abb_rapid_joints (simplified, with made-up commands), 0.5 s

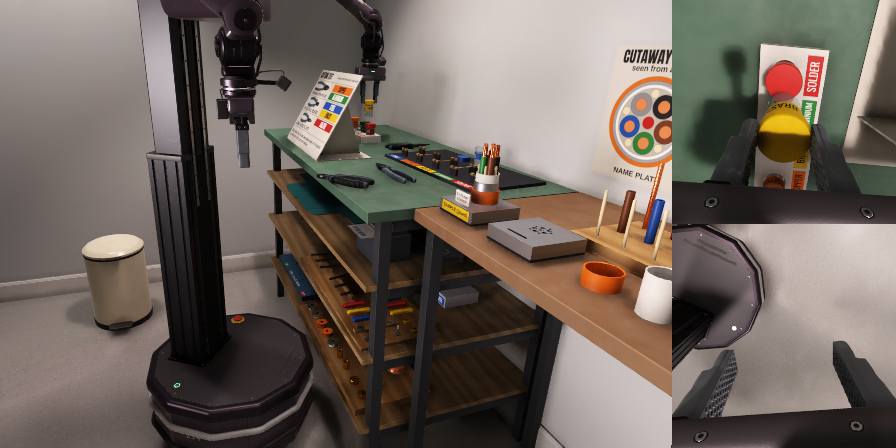R joints 60 83 -105 133 -56 -32 101, 228 -283 983, 0 0 -100, 50 -87 0, 75. L joints 14 96 -55 69 -52 19 18, 265 692 1009, 0 0 -100, -81 -59 0, 40. Torso joints 931. Base. Camera 669 -1115 1187, -26 90 -35, 96 29 2
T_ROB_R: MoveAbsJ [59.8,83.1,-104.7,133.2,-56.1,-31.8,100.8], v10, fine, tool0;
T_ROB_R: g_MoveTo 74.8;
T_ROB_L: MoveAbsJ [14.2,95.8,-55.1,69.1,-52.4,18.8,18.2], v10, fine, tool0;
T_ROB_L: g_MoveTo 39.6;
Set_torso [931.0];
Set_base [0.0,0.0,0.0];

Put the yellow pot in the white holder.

T_ROB_R: MoveAbsJ [59.8,83.4,-104.7,132.7,-55.7,-31.2,99.8], v200, fine, tool0;
T_ROB_L: MoveAbsJ [14.4,96.1,-55.0,70.2,-52.6,18.2,18.8], v200, fine, tool0;
T_ROB_L: g_MoveTo 29.7;
Set_base [-49.3,69.3,-0.5];
